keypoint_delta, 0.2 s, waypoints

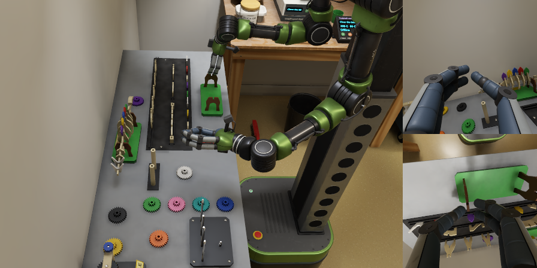R 95 973 1329, -18 98 -13, 4 -12 -99, 15, tips 0 -16 146, 12 16 147, -12 15 147. L -4 817 786, -99 -12 2, -2 34 94, 3, tips 0 11 146, 12 -10 147, -12 -10 147. Base. Camera 1945, 4 72 70, 100 -5 0

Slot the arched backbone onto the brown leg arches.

R470484471507503512528499482t500492500i500508500m500509500 L500500500500498496500501504t500500500i500500500m500500500 B500500500
